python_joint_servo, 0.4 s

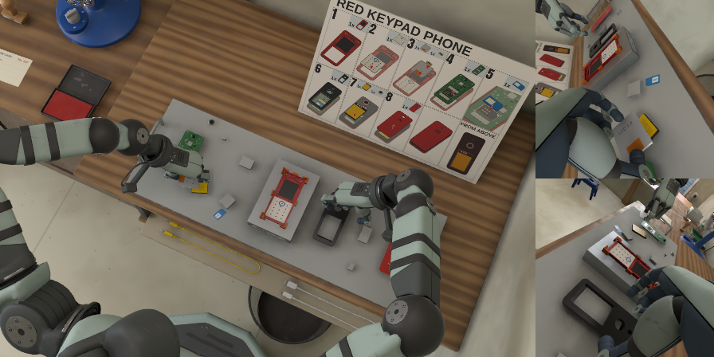R joints 127 30 26 81 5 -64 -92, 502 -187 887, -22 -1 -97, 1 100 -1, 36, tips 13 6 94, 13 73 95, 5 36 62, -8 34 55. L joints 131 47 44 117 29 -20 -86, 443 140 869, -2 3 -100, -32 95 3, 25, tips 13 -14 91, 14 -65 91, 5 -38 54, -9 -35 48. Torso joints 624. Base. Camera 118 -203 2201, 28 14 -95, 42 -91 -1
right.servo_j([2.215, 0.526, 0.454, 1.418, 0.093, -1.123, -1.605])
right.gripper.move(0.036)
right.move_thumb(0.013, 0.006, 0.094)
right.move_index(0.013, 0.073, 0.095)
right.move_middle(0.005, 0.036, 0.062)
right.move_ring(-0.008, 0.034, 0.055)
left.servo_j([2.285, 0.822, 0.774, 2.040, 0.508, -0.346, -1.508])
left.gripper.move(0.025)
left.move_thumb(0.013, -0.014, 0.091)
left.move_index(0.014, -0.065, 0.091)
left.move_middle(0.005, -0.038, 0.054)
left.move_ring(-0.009, -0.035, 0.048)
torso.move(0.624)
base.move(0.000, 0.000, 0.000)

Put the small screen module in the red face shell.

right.move_index(0.013, 0.072, 0.095)
right.move_middle(0.005, 0.037, 0.062)
left.servo_j([2.251, 0.667, 0.857, 2.071, 0.531, -0.087, -1.097])
left.gripper.move(0.009)
left.move_thumb(0.013, -0.017, 0.090)
left.move_index(0.014, -0.061, 0.090)
